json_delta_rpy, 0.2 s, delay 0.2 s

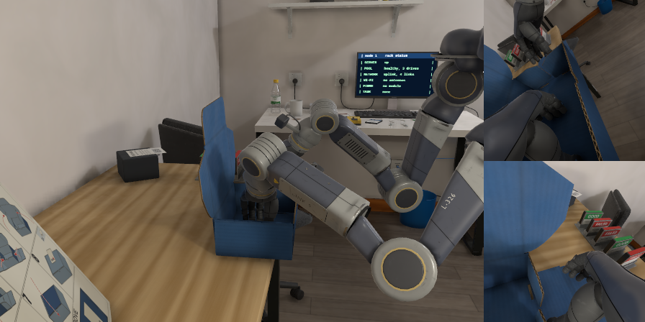R 525 -160 856, 23 25 -94, 72 -70 0, 75, tips 14 2 124, 21 92 125, 4 92 125, -12 92 122, -28 93 107. L 502 34 817, 1 0 -100, -19 98 0, 71, tips 14 -4 125, 21 -89 125, 4 -90 125, -12 -93 122, -28 -93 107. Base. Camera 391 929 1238, 17 -95 -27, -98 -17 -1

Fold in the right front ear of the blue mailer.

{"right": {"position": {"x": -15.6, "y": 17.4, "z": -2.4}, "rotation": {"roll": 2.3, "pitch": 1.6, "yaw": 2.0}, "grip": 0.77}, "left": {"grip": 0.76}}
